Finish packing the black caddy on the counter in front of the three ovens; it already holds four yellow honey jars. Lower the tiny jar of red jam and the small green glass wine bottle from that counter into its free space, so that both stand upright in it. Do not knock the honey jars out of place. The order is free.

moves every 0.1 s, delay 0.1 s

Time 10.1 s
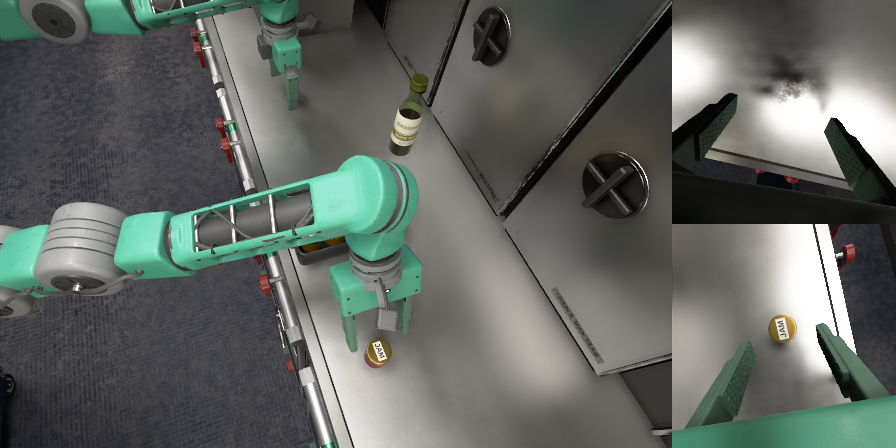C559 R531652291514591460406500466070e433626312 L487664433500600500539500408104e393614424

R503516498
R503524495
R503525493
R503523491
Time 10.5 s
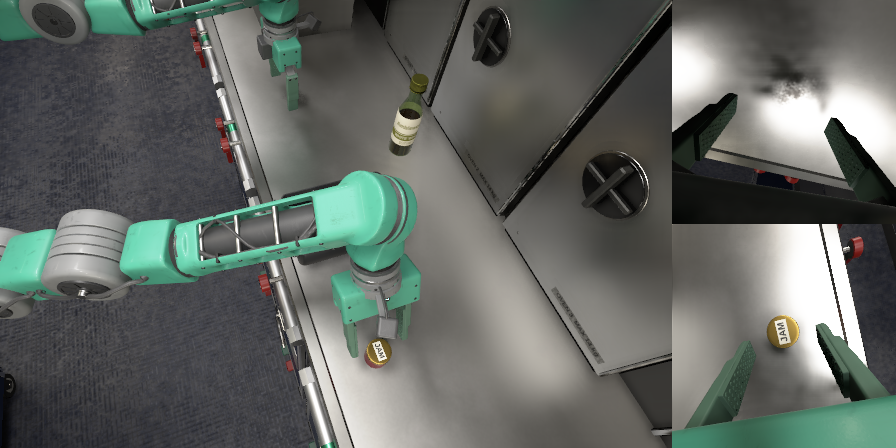C559 R532659290514591460406500466070e433630312 L487664433500600500539500408104e393614424

R503519492500500500478
R503512494
R501508497
hold
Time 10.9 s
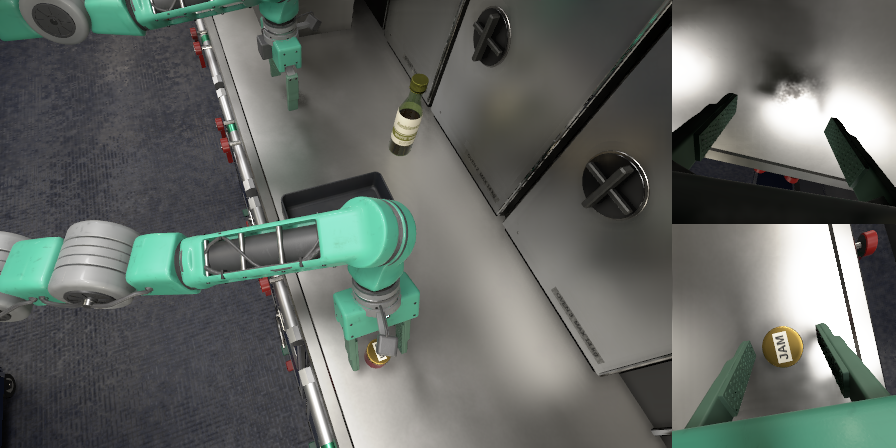C559 R533666287514591460406500466069e433634311 L487664433500600500539500408104e393614424

R500501500
hold
R500500500500500500476
hold
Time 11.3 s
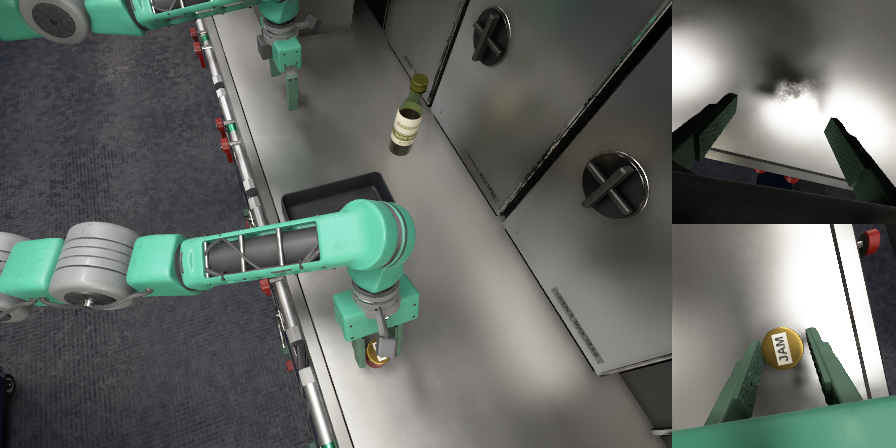C559 R533667287514591460406500466047e433635311 L487664433500600500539500408104e393614424

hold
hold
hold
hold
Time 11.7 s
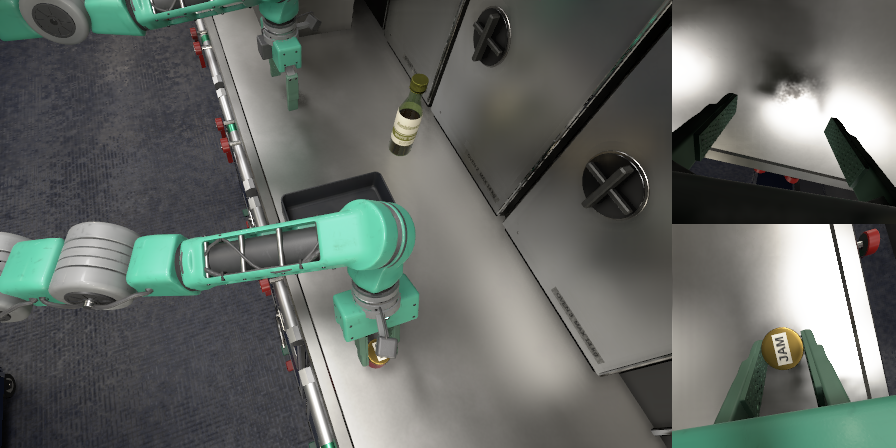C559 R533667287514591460406500466037e433635310 L487664433500600500539500408104e393614424

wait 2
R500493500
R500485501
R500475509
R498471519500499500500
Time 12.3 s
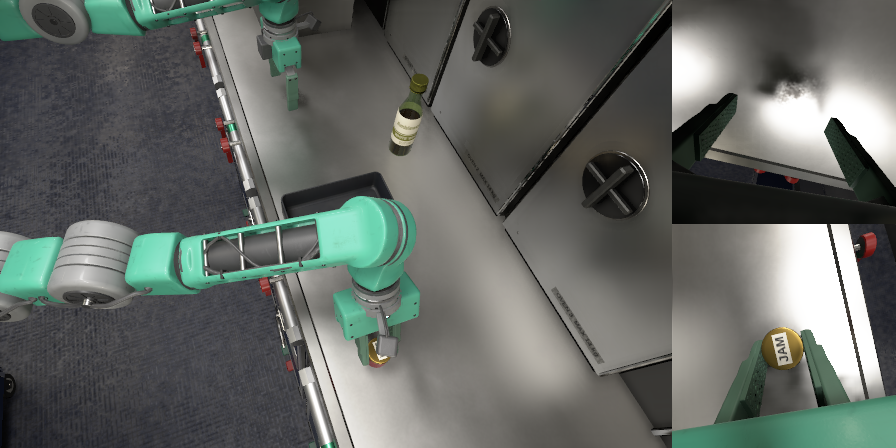C559 R533664287514590460406500467037e433633311 L487664433500600500539500408104e393614424

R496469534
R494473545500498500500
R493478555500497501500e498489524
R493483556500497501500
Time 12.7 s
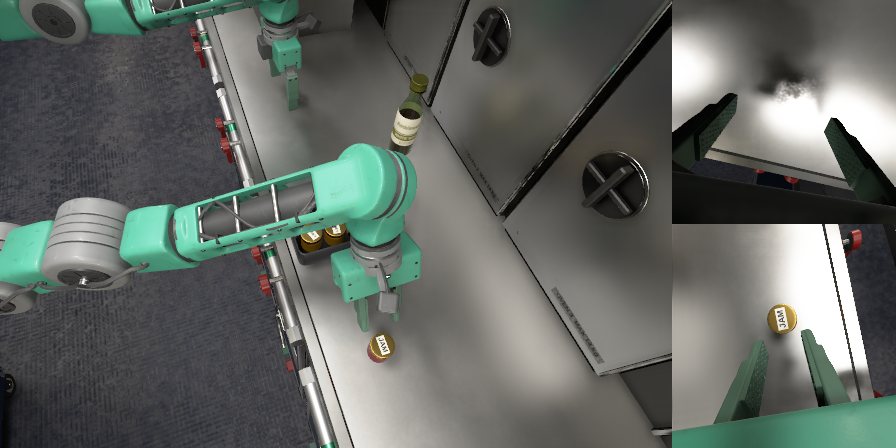C559 R531652299515590460406500465035e433626316 L487664433500600500539500408104e393614424

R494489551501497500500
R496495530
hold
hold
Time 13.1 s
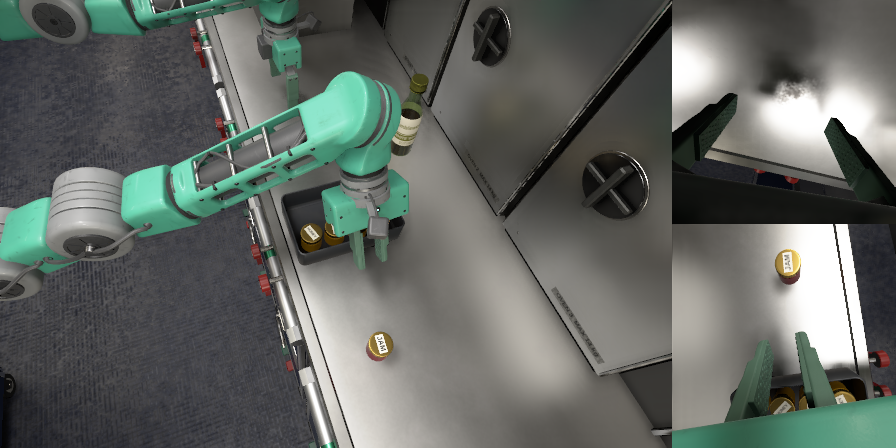C559 R529647319517591461408501461026e432624325 L487664433500600501539500408104e393614424

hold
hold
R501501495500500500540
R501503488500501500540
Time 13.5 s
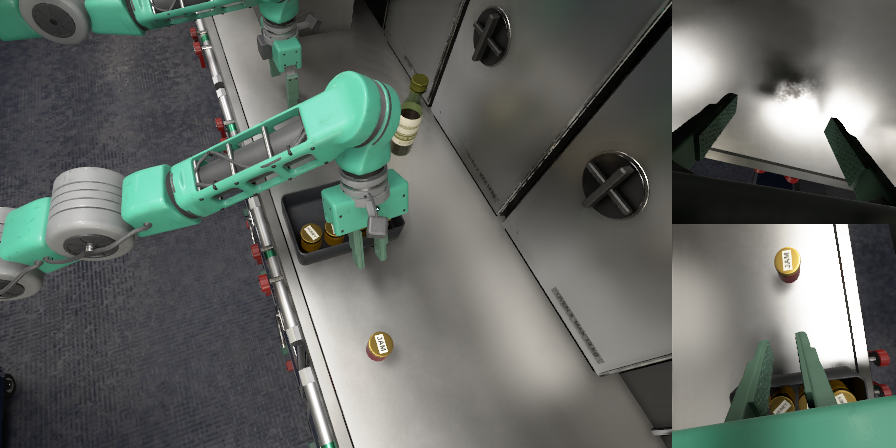C559 R529647319517591461408501461026e432624325 L487664433500600500539500408104e393614424

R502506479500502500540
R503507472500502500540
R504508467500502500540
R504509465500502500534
